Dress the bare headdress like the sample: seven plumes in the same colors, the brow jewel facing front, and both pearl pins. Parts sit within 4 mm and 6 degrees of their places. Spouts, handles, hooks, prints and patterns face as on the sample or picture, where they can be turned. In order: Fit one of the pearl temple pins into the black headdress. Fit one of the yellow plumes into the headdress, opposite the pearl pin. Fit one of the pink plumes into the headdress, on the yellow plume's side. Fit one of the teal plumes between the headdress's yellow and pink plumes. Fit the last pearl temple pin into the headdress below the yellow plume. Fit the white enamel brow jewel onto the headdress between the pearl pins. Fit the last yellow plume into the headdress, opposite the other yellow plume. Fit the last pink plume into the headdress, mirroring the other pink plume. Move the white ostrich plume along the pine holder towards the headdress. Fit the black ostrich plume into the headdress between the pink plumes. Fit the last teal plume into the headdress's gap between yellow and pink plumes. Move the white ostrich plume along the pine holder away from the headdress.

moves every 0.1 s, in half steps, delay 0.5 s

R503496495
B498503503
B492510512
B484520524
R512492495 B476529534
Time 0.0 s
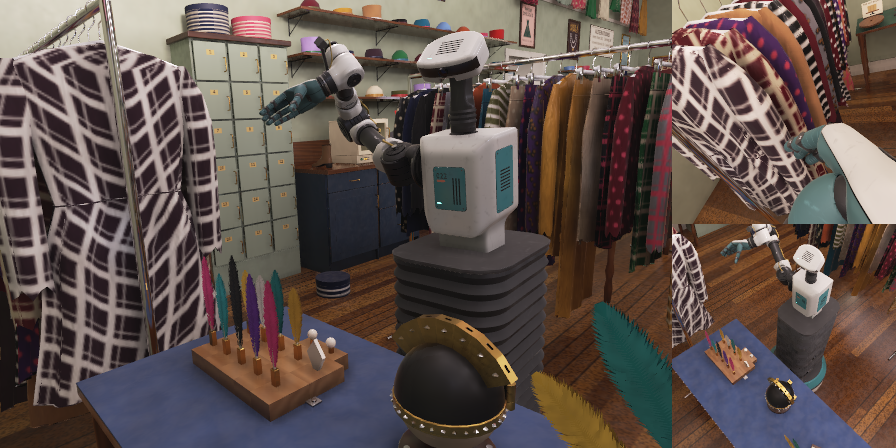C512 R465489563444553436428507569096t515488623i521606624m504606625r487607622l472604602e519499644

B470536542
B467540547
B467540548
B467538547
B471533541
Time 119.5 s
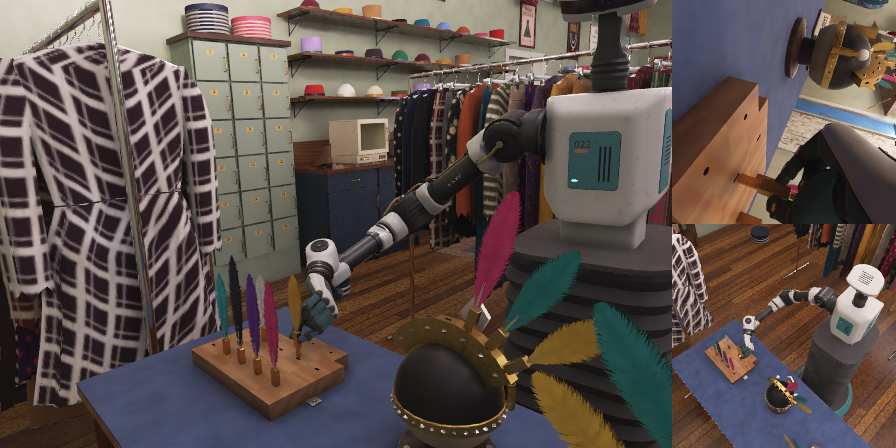C512 R478602469436550442567500426001t515535624i516560625m506544571r490540563l479539556e554559557

R554450443473498475500
R551452444472500477500m500500498r500501499l500501499
R551452444472500477500
R553452445472500477500
R553452448475500476500r499501499
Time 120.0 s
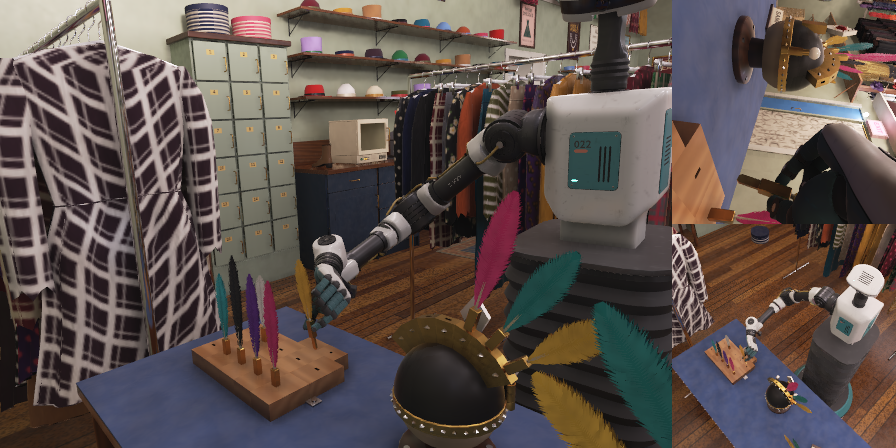C512 R488592458444549434565476428001t515536624i516559625m507544567r490540559l479540553e555559558

R553452448475500476500
R551454451474500478500
R546460457476500482500
R540468463479498484500
R534476469485500487500
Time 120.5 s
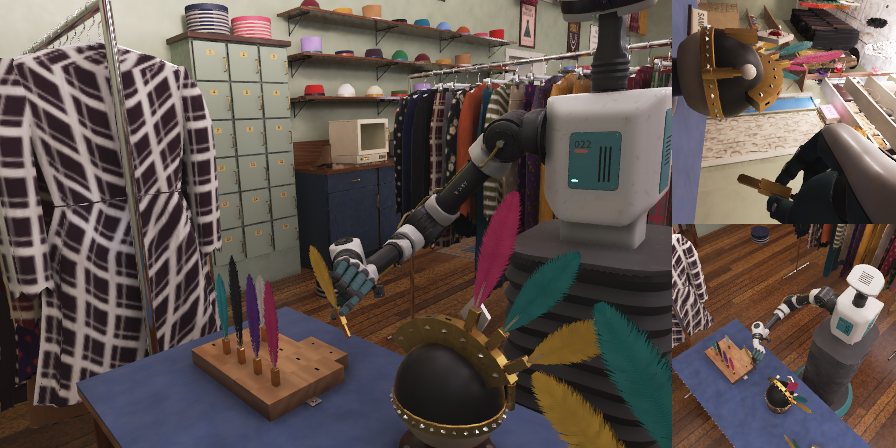C512 R502580444454542422556446437001t515536624i516559625m507544564r490541558l478541552e561568553

R527490474491500492500
R521502480496500495500
R512504486
hold
hold
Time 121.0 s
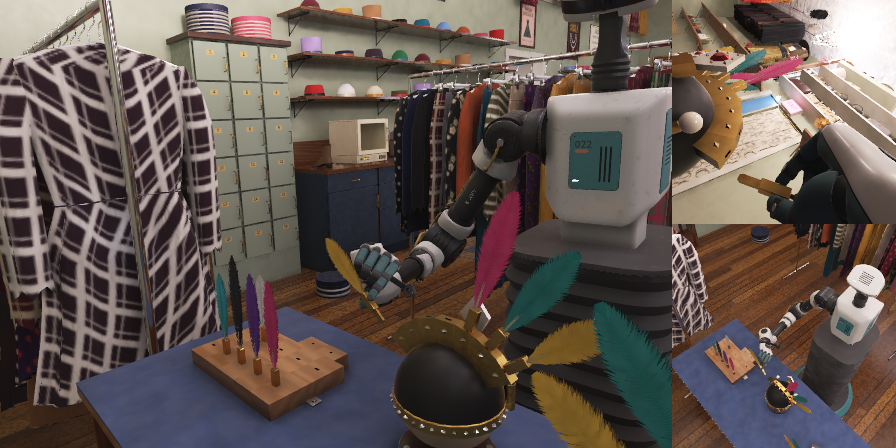C512 R514570431461532414544424452001t515536624i516559625m507544564r490542557l478541552e572580542

hold
hold
hold
R502498501
hold
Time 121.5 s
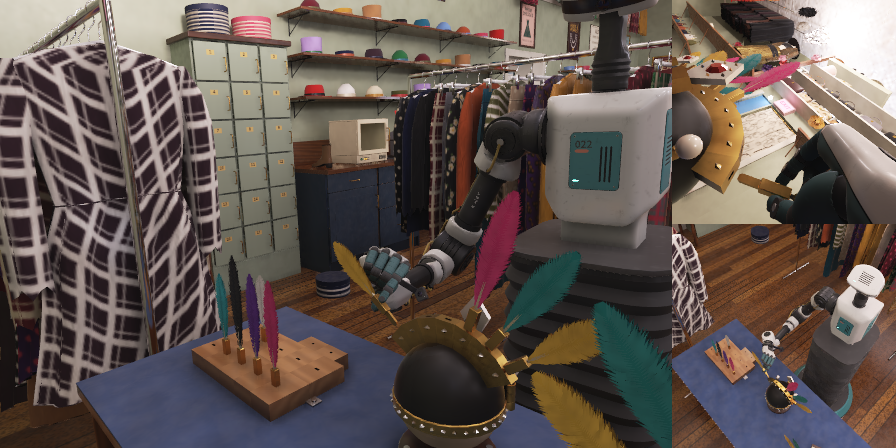C512 R517570429461532413542422453001t515536624i516559625m507544564r490542557l478541552e575583538

hold
hold
R505500496502500501500
R508504493504500500500
R508504493
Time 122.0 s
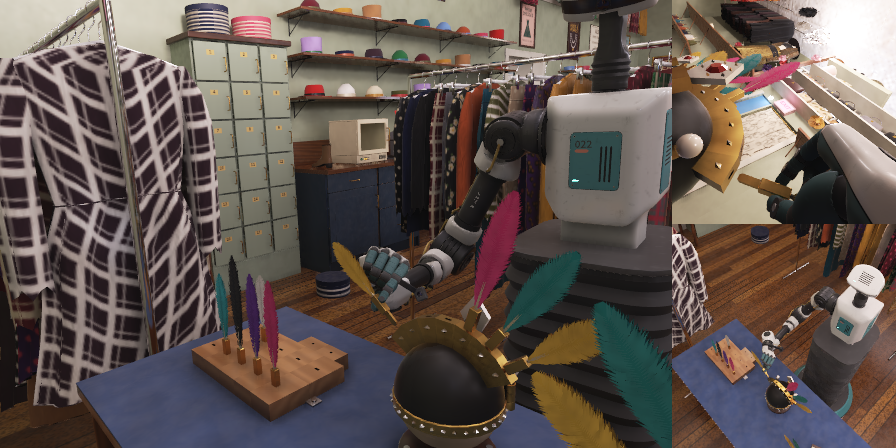C512 R517570429462532413542422453001t515536624i516559625m507544564r490542557l478541552e574583539

R507502495
R506502494
R507504492
hold
hold
hold
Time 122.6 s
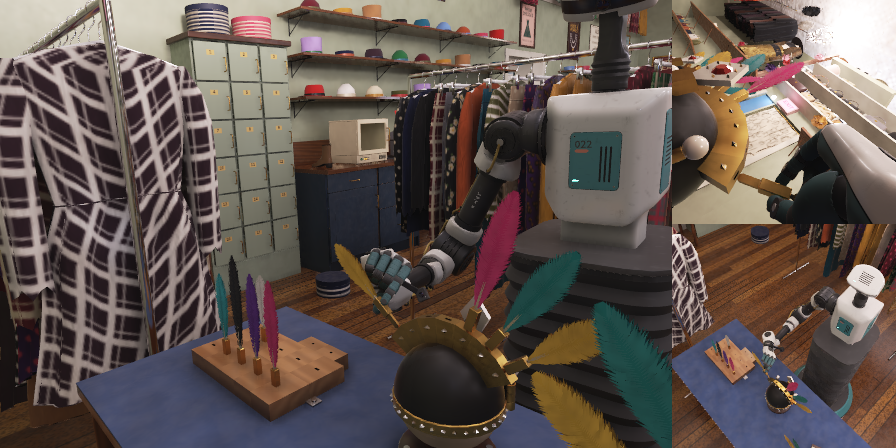C512 R518571428461533414542423452001t515536624i516559625m507544564r490542557l478541552e575583538

R506502494t502509497i501492497
R509506492i501491497m500501499r500501499
R511508488t502510497l500500499
R512510486t502509497
R512510486
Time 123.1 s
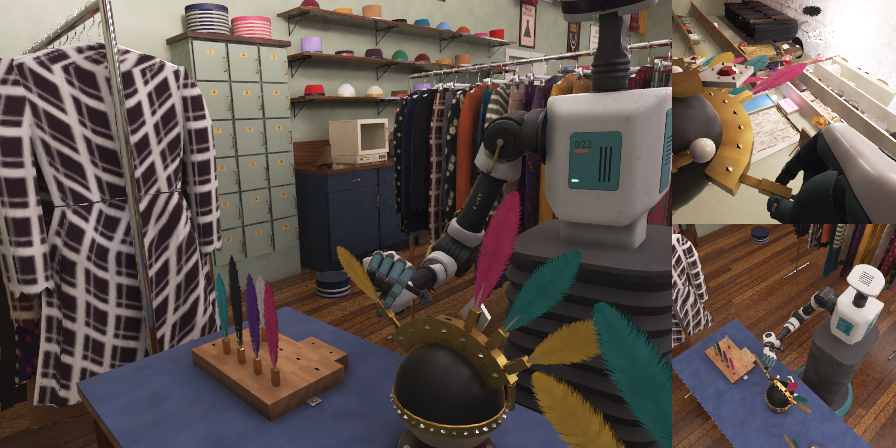C512 R519572427461533414542423452001t515536624i516559625m507544564r490542557l478541552e576584537

R510508487503500499500
R509506489
R508504491
R506504494
R505502496
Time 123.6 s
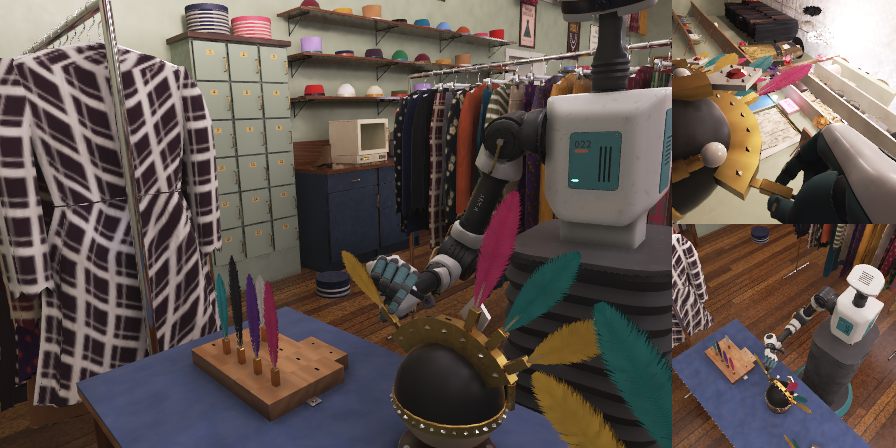C512 R521574425461533414542423452001t515536624i516559625m507545563r490543557l478541551e578585535

hold
hold
R504500498t502504499i501496499
R503498499t501500500i500500501
Rt500498500i500502500
R503496499t500496500i500504500
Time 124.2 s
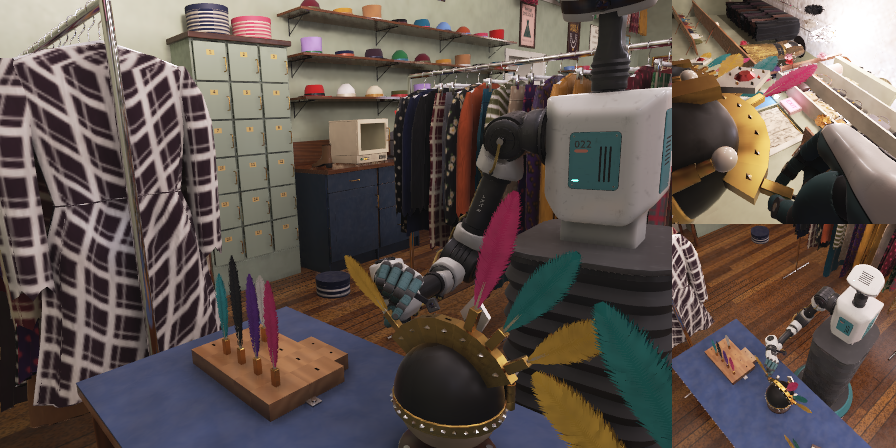C512 R522576424461534414541423451001t514537624i516559625m507545563r490543557l478541551e580586533

R507492511t501493500i500506499m500500502r500499502l500500501
R511488525t501492500i499506500m500497504r500498504l501497503
R512492532502500504500t500495500i499503500m500499504r500499503l501498505
R507502536504500505500m500499507r501497504l501499503
R495518541510498510500r500499505l500500502
R482532543517498514500m499500505l500500502
R461542535523498520500r500501504
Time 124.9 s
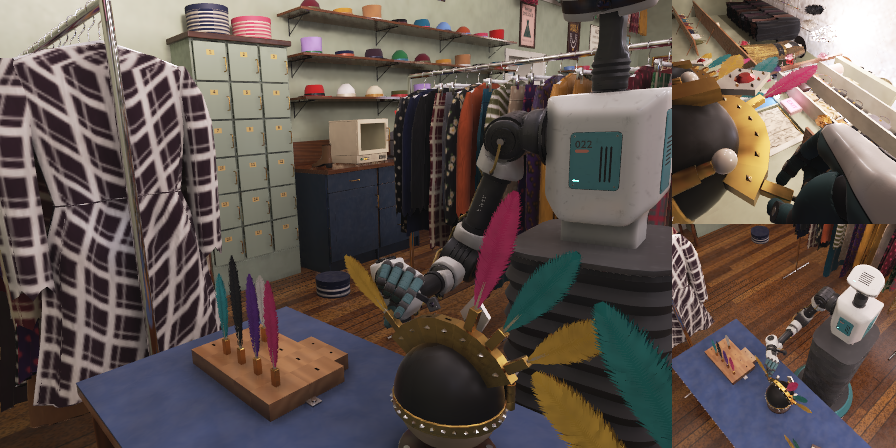C512 R522575425462534414541423451007t514532624i516563625m507545564r490543557l478541551e580586535

R443544527524498523500m500500502r500500502l501500502
R428546521526500527500l501500502
R420546519528500528500
R417546519529500526500l500500502
R417544519529500526500l500500501
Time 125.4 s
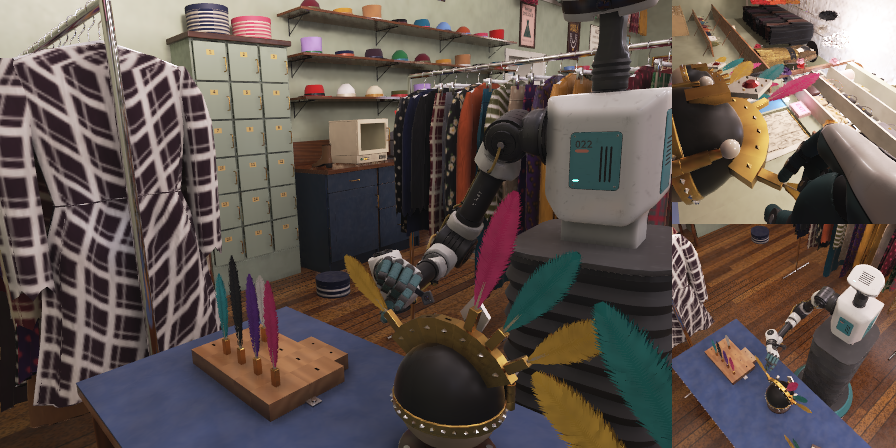C512 R522579435460538417547430446013t514527624i515567625m507543572r490540564l478539556e577579548

R415544520528500528500
R417542519528500528500
R420540519527502525500
R426538517524502523500
R437532512521500519500
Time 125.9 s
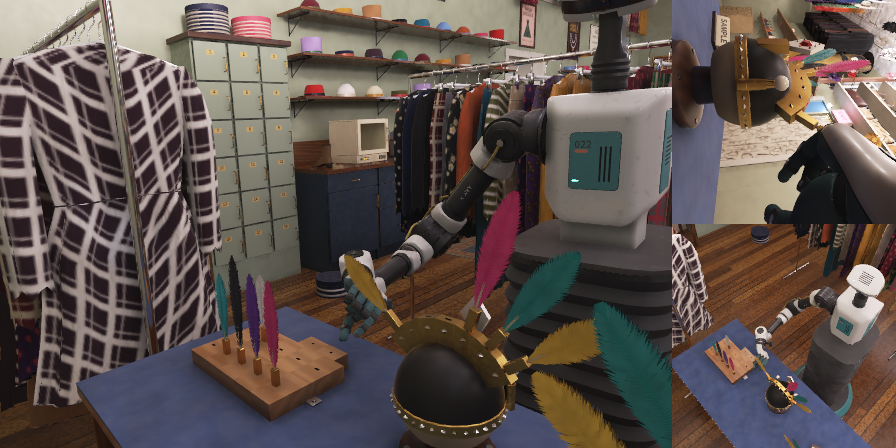C512 R503592442451546426561457433013t514527624i515567625m507543574r490540566l479539559e564573548

R450526506517500514500
R465520496511502509500
R476516489t501500501
R483510486502500501500
R486508485
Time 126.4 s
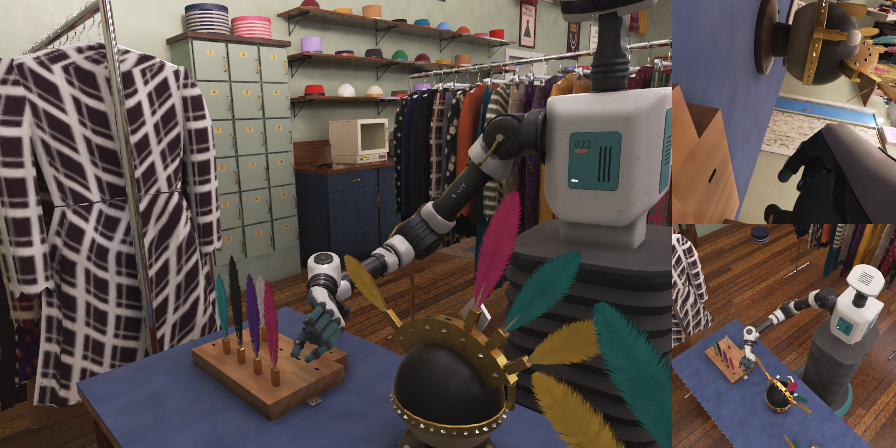C512 R481603448439550438567489426013t514527624i515567625m507543574r490540566l479539559e554572539

hold
hold
R502496501
hold
hold
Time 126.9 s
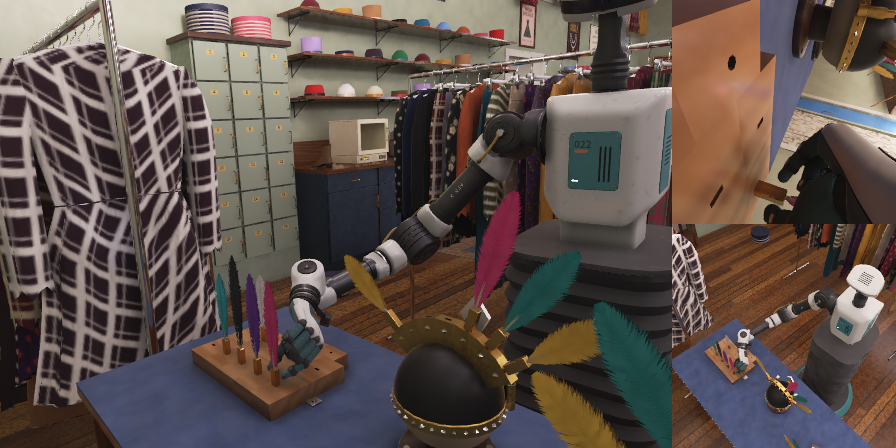C512 R471610447436550442567500426013t515527624i515567625m507543574r490540566l479539559e550572530

hold
hold
R504494500
hold
hold
R503496499
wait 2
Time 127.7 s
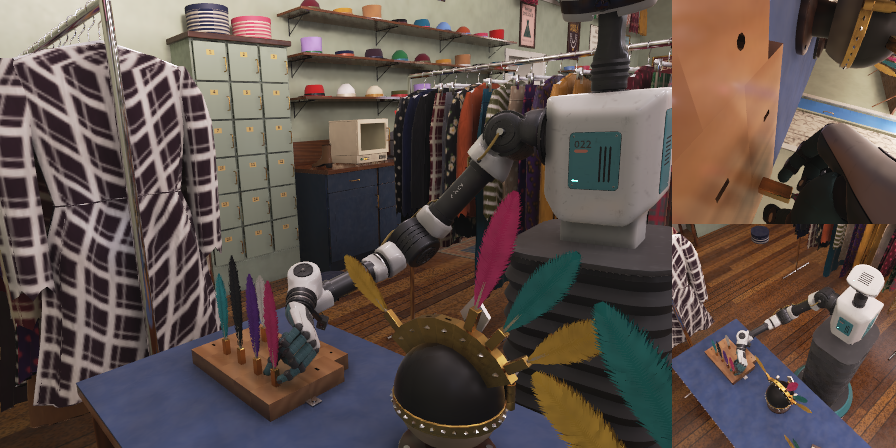C512 R469610446436550442567500426013t515527625i515567625m507543574r490540566l479539559e549572528

Rt500506500i500496501
hold
Rt500506500i501495500
Rt500506500i501493500
Rt500505500i501493500
Ri500496500
Rt500505498i500495498
R503494499t500508497i501492497m500500497r500500497l501500497
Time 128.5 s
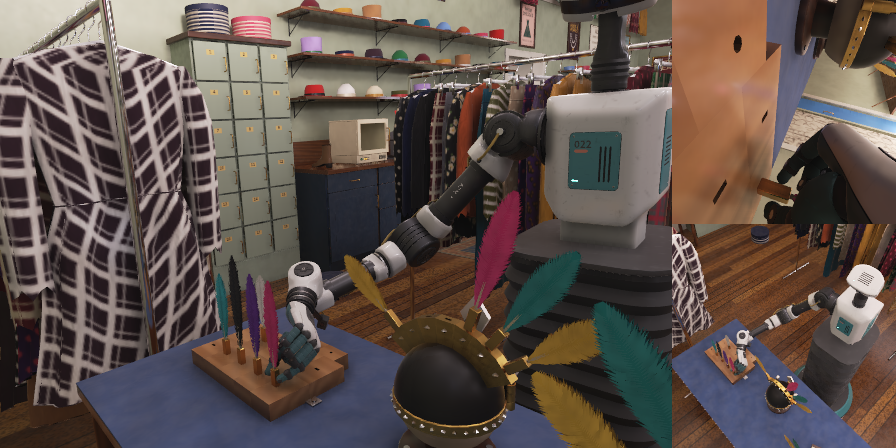C512 R470610446436550442567500426006t515532625i515564626m507543574r490540566l479539559e549572528

R503482499
R503468499t501510497i502491497m500500497r500500497
R502460501m500500497r500500497l500500497
R506458501m500500497r500500497
R519464504497500501500
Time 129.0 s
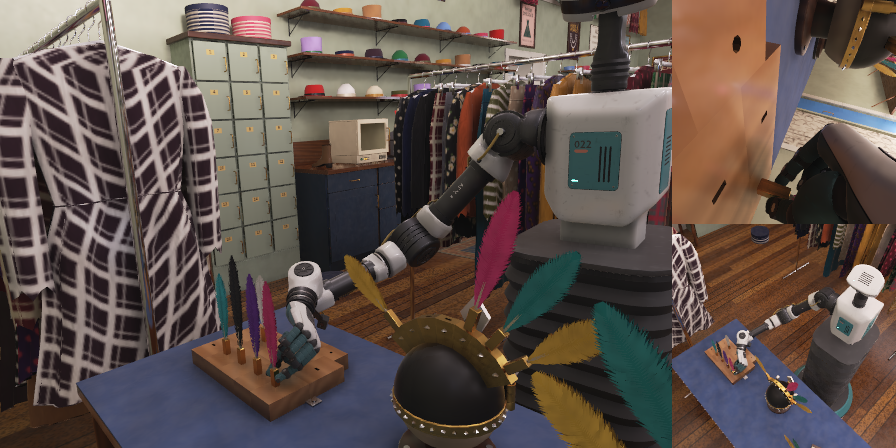C512 R470610446436550442567500426002t515535625i515560626m507543574r490540566l479539559e549572528

R537470508496498500500m500500497r500501498l500501498
R562472513492496498500
R583470516489494498500
R597468517488494497500m500501498r500501498l500501499
R602464515489494496500
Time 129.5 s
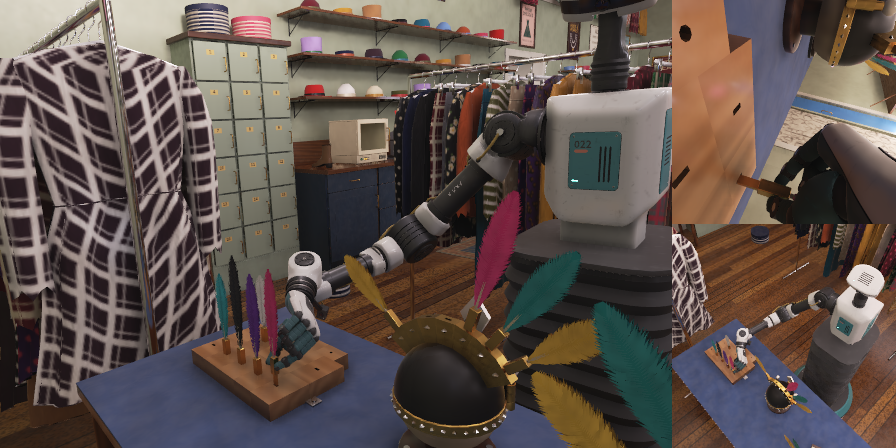C512 R470603446436550442567500426000t515536624i516559626m507544569r490540561l479539555e548570531

R601460505491496495500
R598456494493496496500r499501499
R592448477492494493500
R581440464493494492500
R570436455495496493500
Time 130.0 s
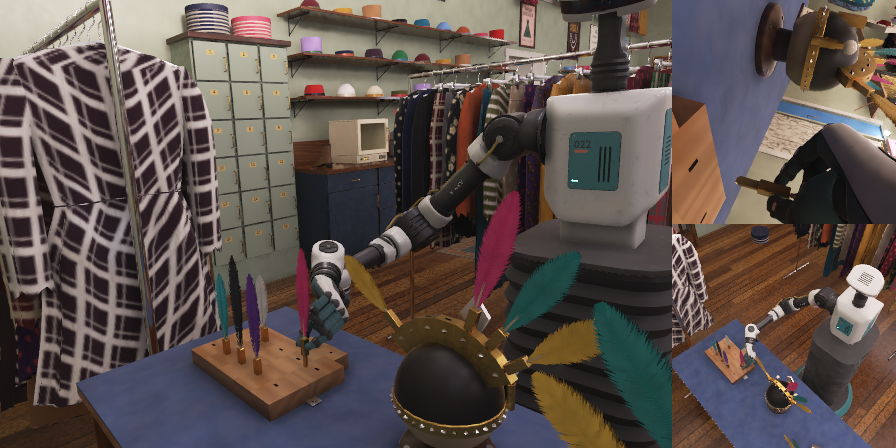C512 R487596449439547437569494428000t515536624i517558626m507544566r490541559l478540553e555567548

R559436453497496494500
R549436455498498492500
R542438455498498492500
R535442455497500494500
R530444455497500494500
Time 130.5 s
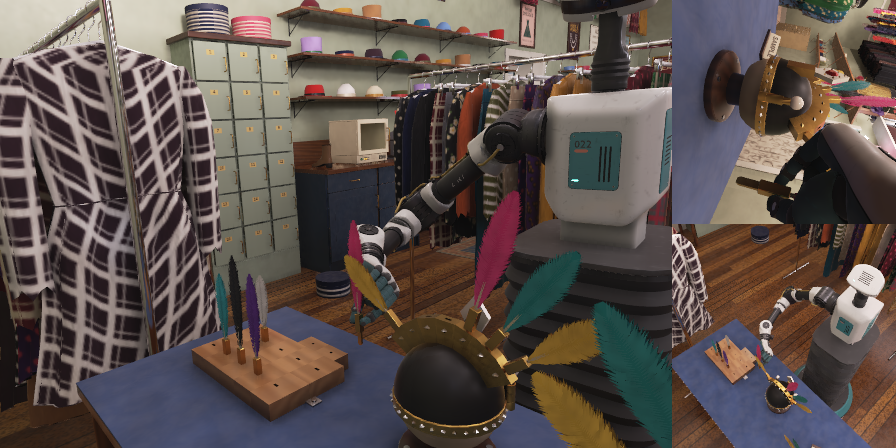C512 R511584446444546431571485432000t515536624i517558626m507545565r490542557l478541552e558559561

R528442451497502494500
R526444448495504493500
R521454443496508495500
R521462440496508495500
R516474444498508496500
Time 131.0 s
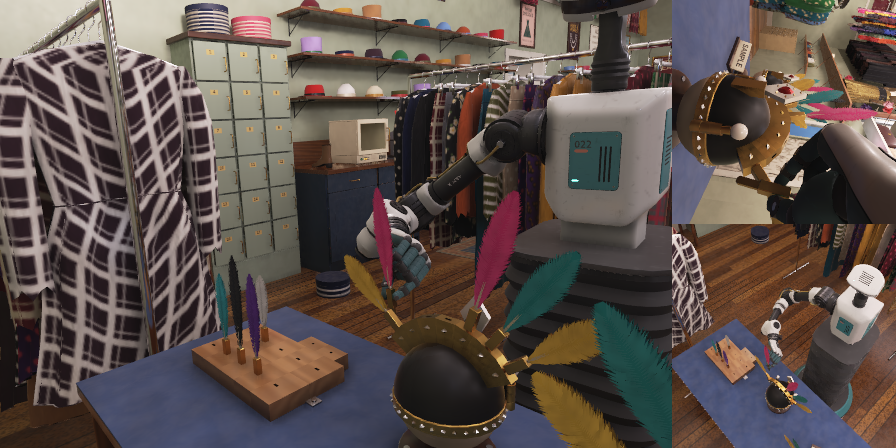C512 R525567434448547429571478433000t515536624i517558626m507545565r490542557l478541552e553561554

R514484452498506496500
R512498468t502508498r500501500
R511508481
R507508492501500498500
hold
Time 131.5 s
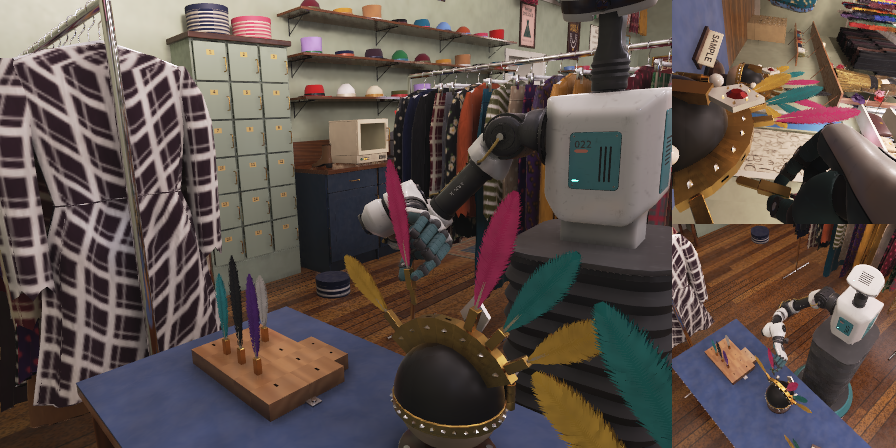C512 R529556421446547430567473431000t515536624i517558626m507545565r490542557l478541552e553571538

hold
hold
R504500498501498503500
R502502497503496506500
R502504497
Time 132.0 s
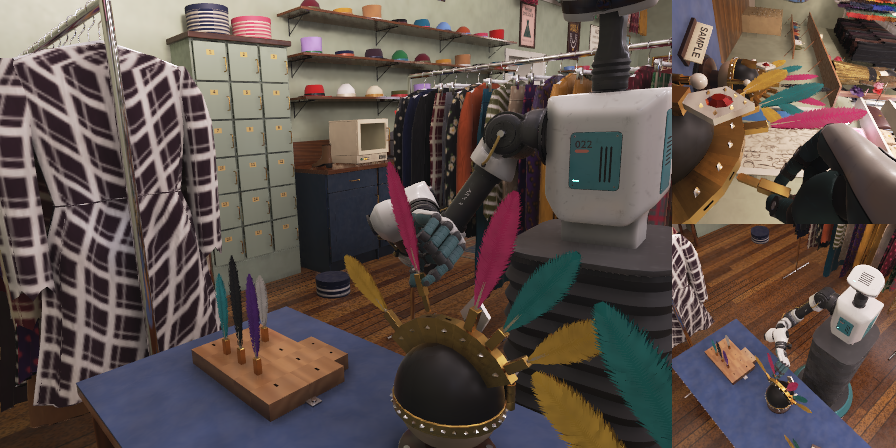C512 R532556413445548431564471429000t517536625i517558626m507545565r490542557l478541552e558579525

R504502498501498503500
R504504498
R504506498
R504504498
hold
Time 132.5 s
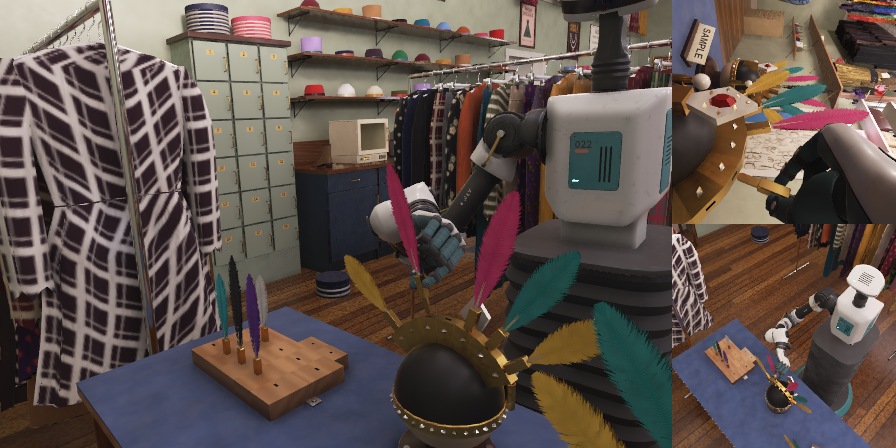C512 R532557413446548431565473430000t517536625i517558626m507545565r490543557l478541552e559580525

hold
R504506498t501511497i501489497m500500499r500500499
R505512496t501512496i501488496m500500498l500501499
R507516495
R507516495r500501499
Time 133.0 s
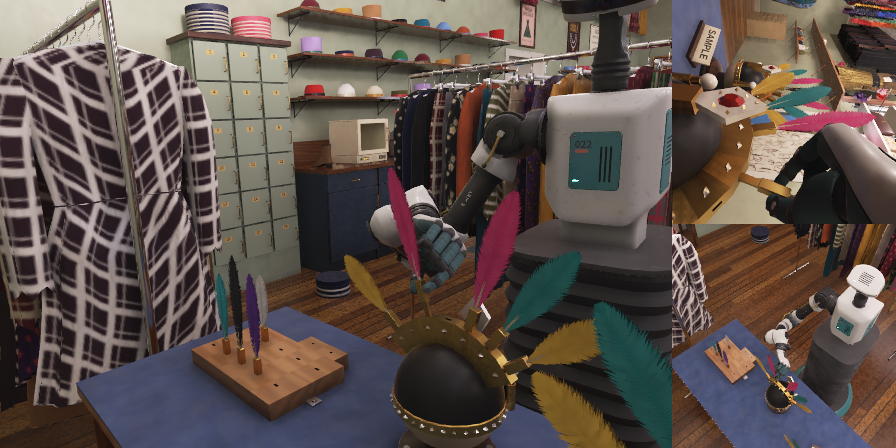C512 R532559413446547431566474430000t516536624i516558625m507545565r490543557l478541552e560581524

R505516496
R503516495
R503514495
R503512495502502501500
R502508497
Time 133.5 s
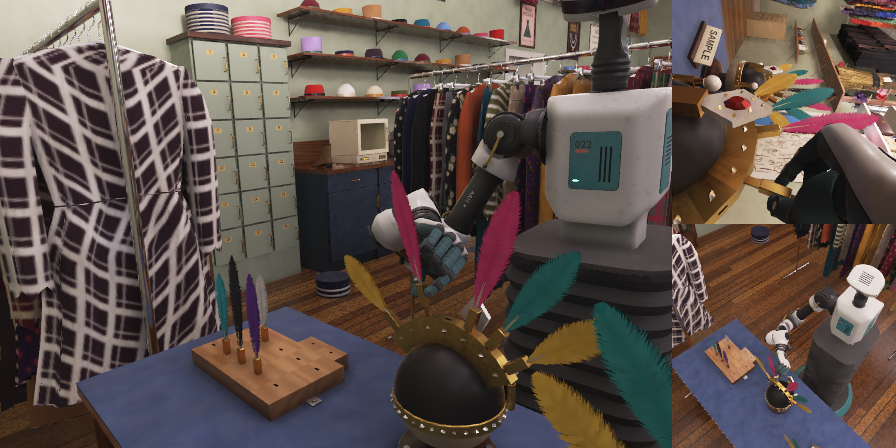C512 R533560412446547430566473430000t515537624i516558626m507545563r490542557l478542552e562582524

R504504498
hold
hold
R501502498t502509498i501492498
R503500499t501503499i501497499
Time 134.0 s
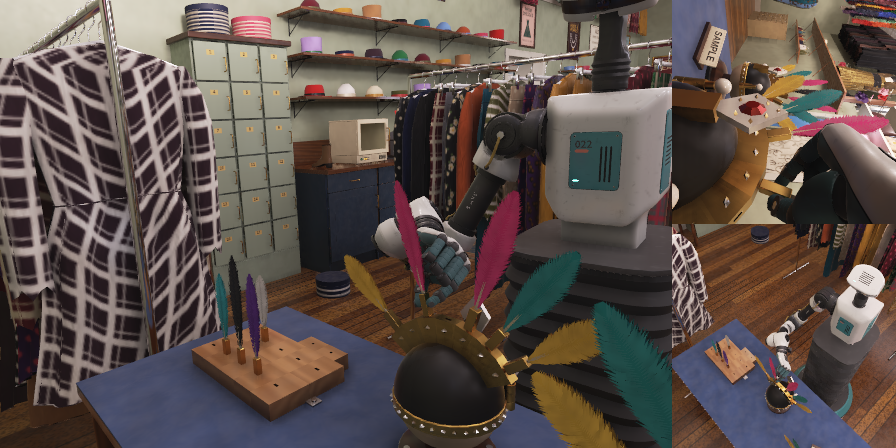C512 R533564411445547431566474430000t515537624i516558626m507545563r490543556l478542551e566584523

R503498499t500499500i500501500
R504498500t500497500i500503500
R509492508t500495500i499505500
R517486519t501491499i499509499m500500502r500498503l501498503
R516486528i499506500m500499507r500499503l500499503
R511496534502498501500t501495500m500499505r500498506l500499504
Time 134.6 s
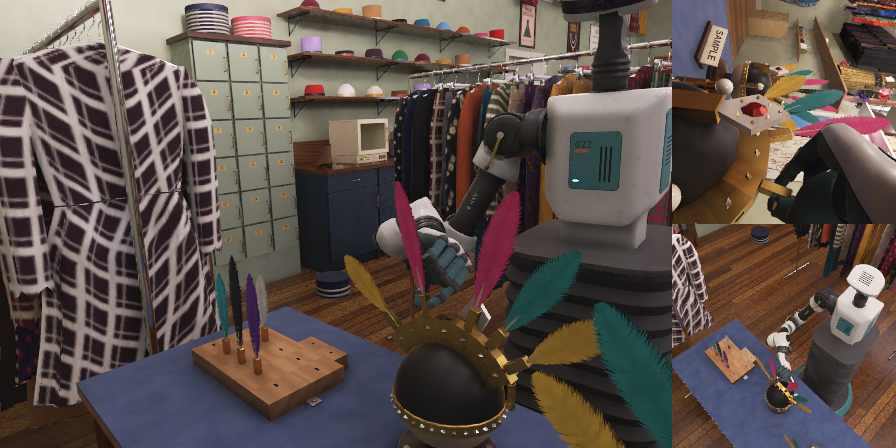C512 R533564412445547431566474429000t515536625i516558626m507545563r490543556l478542551e566584523

R496514544503496502500
R481530554505494503500t500500501m499499504
R465542561506494501500r500500502l500500502
R451548564509496501500r500500502
R441550563510498503500m500500502r500500502
